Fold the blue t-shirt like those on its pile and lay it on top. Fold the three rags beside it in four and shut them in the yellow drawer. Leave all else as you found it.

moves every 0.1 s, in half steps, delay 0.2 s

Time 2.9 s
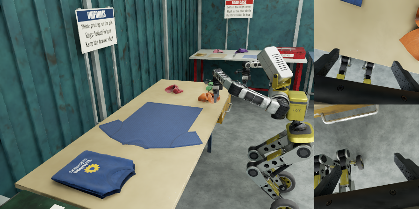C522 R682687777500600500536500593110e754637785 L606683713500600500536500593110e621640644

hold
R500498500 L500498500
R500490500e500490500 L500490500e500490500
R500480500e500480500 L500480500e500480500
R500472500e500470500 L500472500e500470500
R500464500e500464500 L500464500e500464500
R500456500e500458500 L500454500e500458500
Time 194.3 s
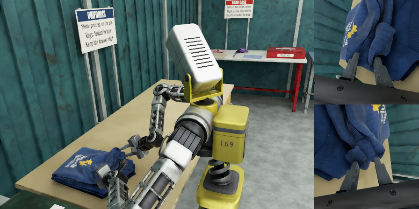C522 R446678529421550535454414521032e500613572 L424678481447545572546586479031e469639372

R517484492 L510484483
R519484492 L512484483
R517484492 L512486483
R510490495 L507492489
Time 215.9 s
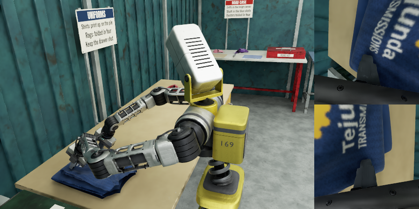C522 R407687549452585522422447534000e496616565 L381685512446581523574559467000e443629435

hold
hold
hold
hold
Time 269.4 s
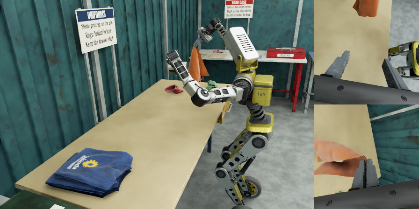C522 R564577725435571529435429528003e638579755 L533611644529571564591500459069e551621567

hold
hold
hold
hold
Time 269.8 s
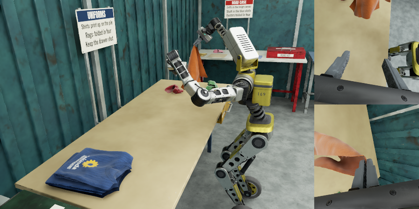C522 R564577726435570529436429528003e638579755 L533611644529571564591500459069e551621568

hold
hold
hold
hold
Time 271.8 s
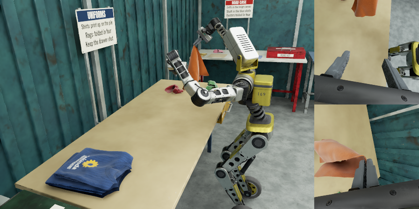C522 R564577726435570529436429528003e638579755 L533611644529571564591500459069e551621568

hold
hold
hold
hold
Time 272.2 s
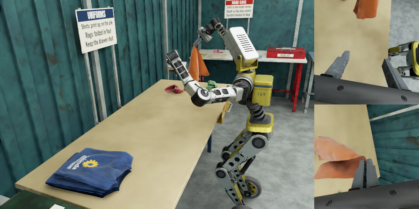C522 R564577726435570529436429528003e638579755 L533611644529571564591500459069e551621568

hold
hold
hold
hold
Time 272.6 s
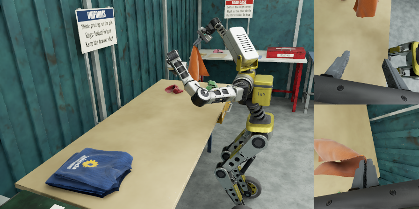C522 R564577726435570529436429528003e638579755 L533611644529571564591500459069e551621568

hold
hold
hold
hold
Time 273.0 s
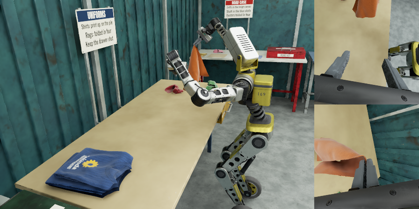C522 R564577726435570529436429528003e638579755 L533611644529571564591500459069e551621568

hold
hold
hold
hold
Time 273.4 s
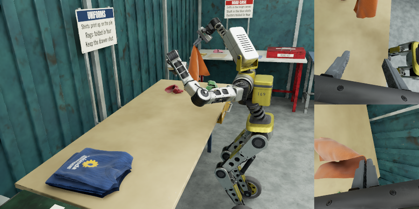C522 R564577726435570529436429528003e638579755 L533611644529571564591500459069e551621568

hold
hold
hold
hold
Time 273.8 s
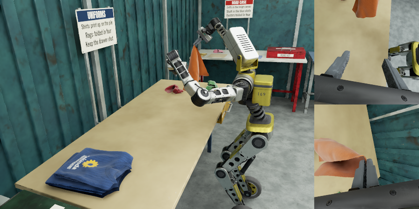C522 R564577726435570529436429528003e638579755 L533611644529571564591500459069e551621568

hold
hold
hold
hold
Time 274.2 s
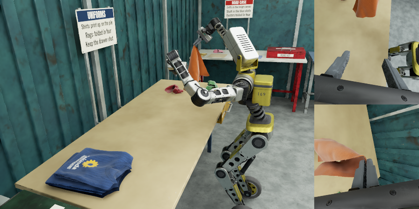C522 R564577726435570529436429528003e638579755 L533611644529571564591500459069e551621568

hold
hold
hold
hold
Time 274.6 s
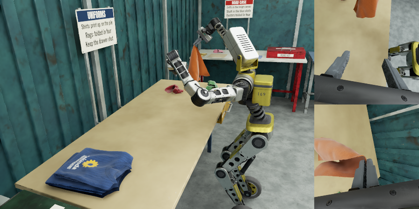C522 R564577726435570529436429528003e638579755 L533611644529571564591500459069e551621568

hold
hold
hold
hold
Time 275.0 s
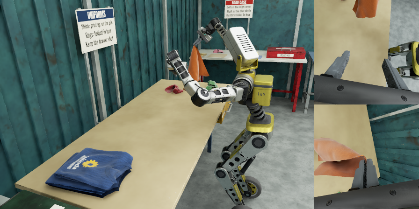C522 R564577726435570529436429528003e638579755 L533611644529571564591500459069e551621568

hold
hold
R502502504492510501500 L504512504504500500500
R505504508484518504500 L509524507508500497500e514516475
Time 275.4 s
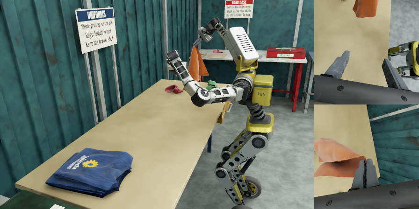C522 R564577726435570529436429528003e638579755 L533611644529571564591500459069e551621568

R505506510482522506500 L511532509510500495500
R505506510482524506500e514496499 L511532509510500495500
R505506510482524504500e520492494 L511530509510500497500
R507502509482522504500e516494496 L511528507510500497500
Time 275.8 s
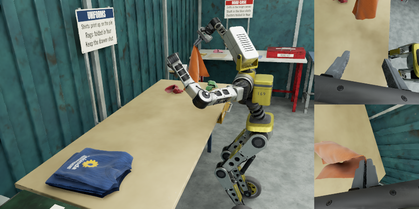C522 R565578727437572530442431544003e640578756 L535617646530567568591500459069e553625563

R507504509482522504500e508498501 L511528507508500495500
R505506510482522504500 L509532509508500495500
R505504510482522506500 L509532509510500495500
R505504510482522506500 L511530507510500497500
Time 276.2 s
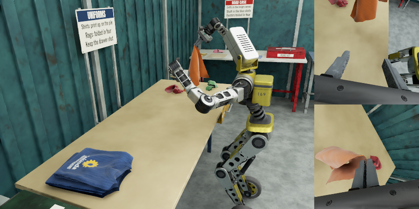C522 R566579729440574531454437562003e642578756 L537623647532561572591500460069e556630559

R505506510482522504500 L511530507508500497500
R505506510482524504500 L511530507508500495500
R507506509482524504500 L509530509510500495500
R507506507482522506500 L509530509510500497500
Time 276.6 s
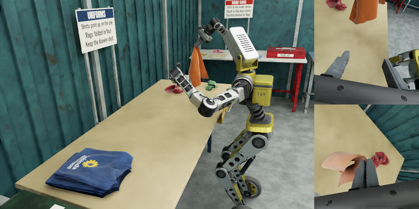C522 R567580731442576531468444577003e642578756 L539630649534555576591500460069e559633555

R505506508482522506500 L511530507508500497500
R505506510482522504500 L511530507508500495500
R505504510482522504500 L511530507508500495500e515502484
R505504510482522504500 L511530509510500497500
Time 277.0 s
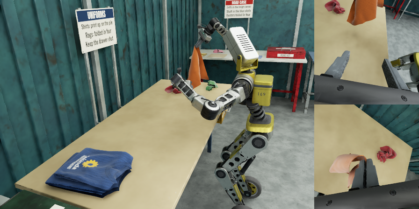C522 R569582733445578530484454588003e643579757 L541636651535549580592500460069e562636552

R507504509482524506500e508498503 L509528507510500497500
R505504508482524506500e511496505 L509530507508500495500
R505506508482522504500 L511532507508500497500
R505506508482522504500 L511532509510500497500
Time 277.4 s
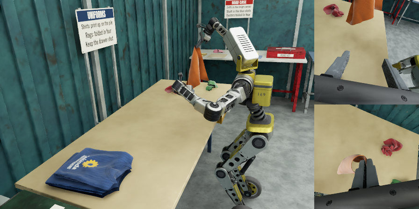C522 R570583735447580529501466594003e645579758 L543643653536543583592500460069e564636550

R505506510482522506500 L509530509510500495500
R505504508482522506500 L509528507508500495500
R505504508482522504500 L511530507508500497500
R505504508482522504500 L511530507510500497500
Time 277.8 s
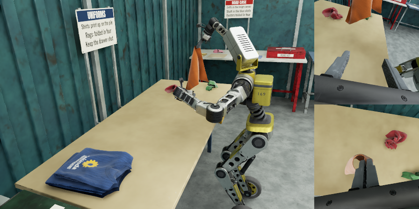C522 R571584737449581527518480596003e646580759 L546649655538536585592500460069e566639549

R505506510482522504500 L509530507510500495500
R505506510482522504500 L509528507508500495500
R505506508482524506500 L511530507508500497500
R507504507482524506500 L511530509510500497500
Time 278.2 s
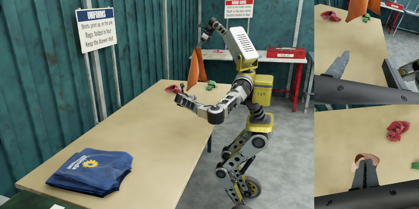C522 R572585739451583524535493594003e646581761 L548656656539529588592500460069e567641548

R507504507482522504500 L511530509510500497500
R505504508484520504500 L509528507508500495500
R503504506490514503500 L504518504504500498500
hold
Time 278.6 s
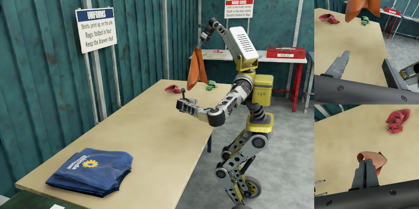C522 R573586741452585522550507586003e648582762 L550662658539522589592500460069e568645549

R500500500
hold
hold
hold
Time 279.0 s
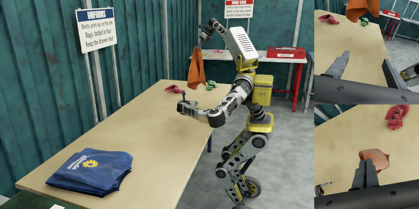C522 R573586741452585521554510584003e648583762 L550664658539521590592500460069e568645549

hold
hold
hold
hold
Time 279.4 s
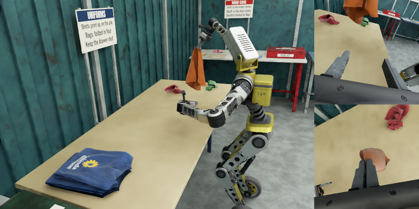C522 R573586741452585521554509584003e648583762 L550664658539521590592500460069e568645549

hold
hold
hold
hold
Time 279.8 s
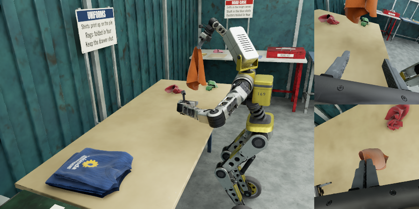C522 R573586741452585521554509584003e648583762 L550664658539521590592500460069e568645549

hold
hold
hold
hold
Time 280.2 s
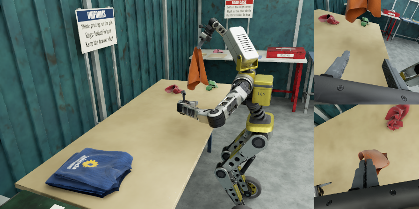C522 R573586741452585521554509584003e648583762 L550664658539521590592500460069e568645549

hold
hold
hold
hold
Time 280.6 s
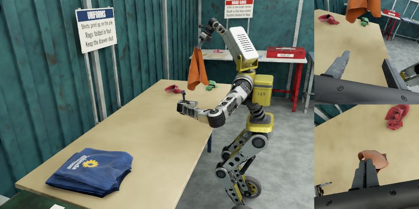C522 R573586741452585521554509584003e648583762 L550664658539521590592500460069e568645549

hold
hold
hold
hold
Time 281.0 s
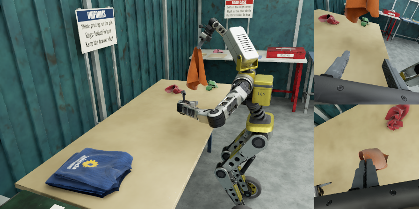C522 R573586741452585521554509584003e648583762 L550664658539521590592500460069e568645549

hold
hold
hold
hold
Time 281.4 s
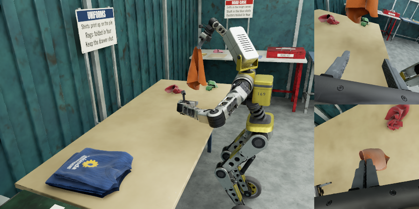C522 R573586741452585521554509584003e648583762 L550664658539521590592500460069e568645549

hold
hold
hold
hold
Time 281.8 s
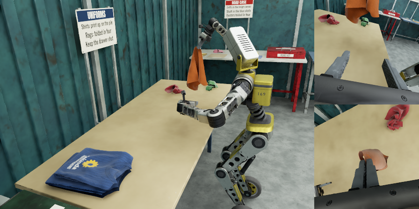C522 R573586741452585521554509584003e648583762 L550664658539521590592500460069e568645549

hold
hold
hold
hold
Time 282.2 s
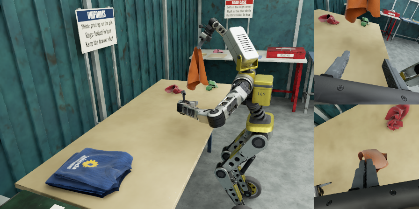C522 R573586741452585521554509584003e648583762 L550664658539521590592500460069e568645549

hold
hold
hold
hold
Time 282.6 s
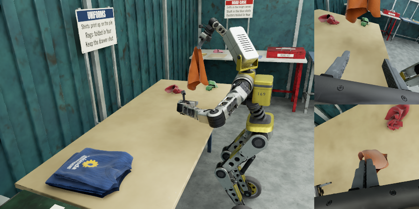C522 R573586741452585521554509584003e648583762 L550664658539521590592500460069e568645549

hold
hold
hold
hold
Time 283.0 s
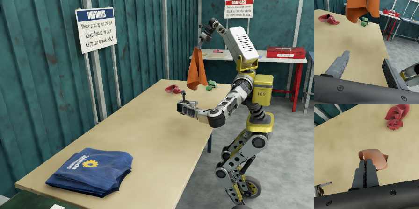C522 R573586741452585521554509584003e648583762 L550664658539521590592500460069e568645549

hold
hold
hold
hold
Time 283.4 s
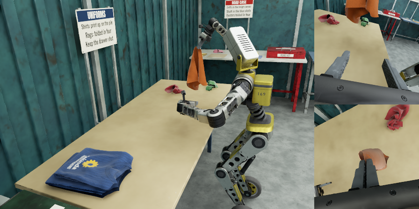C522 R573586741452585521554509584003e648583762 L550664658539521590592500460069e568645549

hold
hold
hold
hold
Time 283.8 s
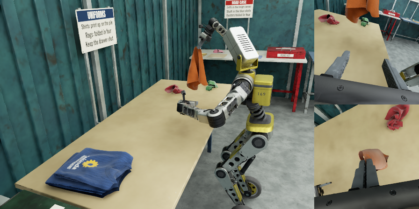C522 R573586741452585521554509584003e648583762 L550664658539521590592500460069e568645549

hold
hold
hold
hold
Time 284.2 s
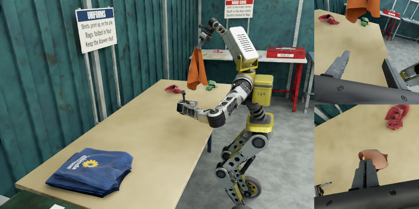C522 R573586741452585521554509584003e648583762 L550664658539521590592500460069e568645549

hold
L514496521
L530490543
L535488553
L535488551
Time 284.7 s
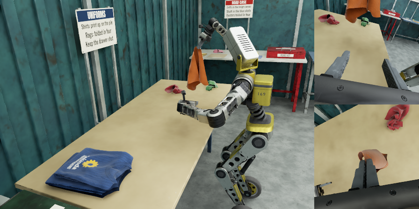C522 R573586741452585521554509584003e648583762 L552663661539521590592500460069e566646550

L535488549
L535488549
L533488549
L533488549e471500535
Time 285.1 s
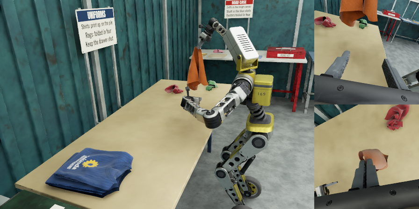C522 R573586741452585521554509584003e648583762 L560661672539521589592500460069e562649556

L535488549
L533488547
L519492528
L507498509
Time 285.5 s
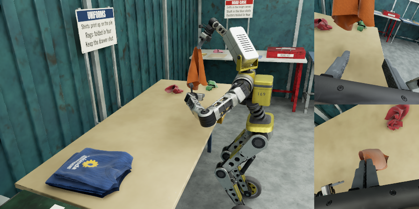C522 R573586741452585521554509584003e648583762 L568658683539521589591500460069e556650563

hold
hold
hold
hold
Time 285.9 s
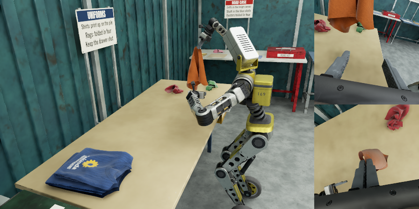C522 R573586741452585521554509584003e648583762 L569657685539521590592500460069e555650564

hold
hold
hold
hold
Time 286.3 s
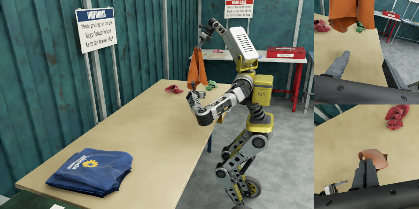C522 R573586741452585521554509584003e648583762 L569657685539521590592500460069e555650564

hold
R498500500496508502500e506494497 L500500498500498500500
R498500500490516503500 L500500498500494500500
R500498500488520503500 L500502498502492500500
R498498500488520505500 L498502498502492500500
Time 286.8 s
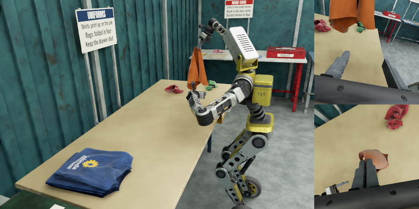C522 R573586741452585521558513580003e648582762 L569657685538521590592500462069e556649564

R498500500488520505500 L498502496500492500500
R498500500488520505500 L498502496500492500500
R498500502490520505500 L500502498500492500500
R498500502490520503500 L500502498500494500500
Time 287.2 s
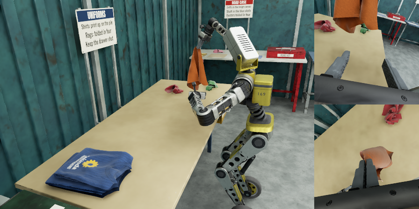C522 R573586741452585521569522569002e648582761 L569658685532520593595500467069e557648562

R500500500488520503500 L498500498502494500500
R500500500488520505500 L498502496502492500500
R498500500488520505500 L500502496500492500500
R498500500488518505500 L500500498500492500500
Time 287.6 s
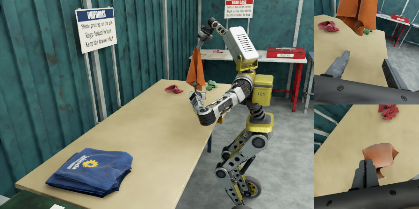C522 R573586741453585522578529556002e648581761 L569658684527519594596500472069e558647560

R498500500490518503500 L498502498500492500500
R498500502490520503500 L500504498500492500500
R498500500488520505500 L498502496500492500500
R498500500488520505500 L498502496500492500500
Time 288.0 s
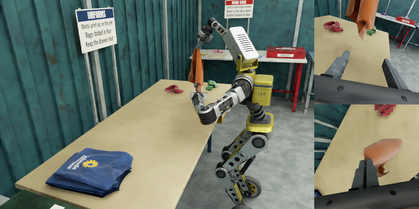C522 R572586742453586522584535542002e648581761 L568659683521519596598500478069e558645559

R500500500488520505500e506494495 L498502498500492500500
R500500500488520503500 L500500498502492500500
R500500500488520503500 L502500498502494500500e492462501
R498500500490520505500 L500502498500494500500e488448503
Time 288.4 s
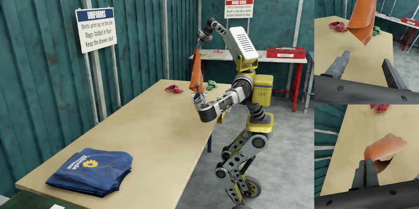C522 R572586742453586521588541525002e648580760 L568659683515519597599500484069e558640558

R498500502490520505500 L498502498500492500500e485438512
R498500502488518505500e500502500 L500502496500492500500e489442513
R498500500488518503500 L500502496500492500500e493456509
R498498500488520503500 L498502496500492500500e495468511
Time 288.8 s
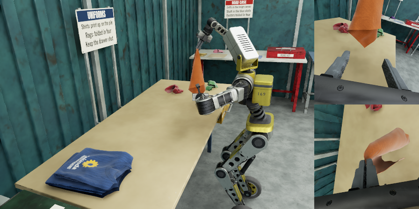C522 R572586742454586521589546509002e648580760 L568659682510518598599500490069e555629560

R500500500488520505500 L498502496500492500500e497476506
R500500500488520505500 L498502496500492500500e499484506
R498500500490520505500 L498502496500494500500e499486506
R498498500490520503500 L498502496502494500500
